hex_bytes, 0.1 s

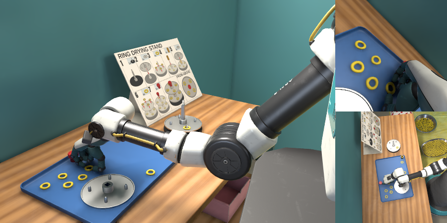R -231 503 738, 0 100 0, -90 0 43, 17, tips 17 24 106, 17 69 107, 6 43 74, -10 41 66, -21 39 60. Base. Camera 502, 0 39 92, 100 0 0

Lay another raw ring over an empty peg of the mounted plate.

800800800800800800D348008218007FA7EB809800800800800800800800800800800800800
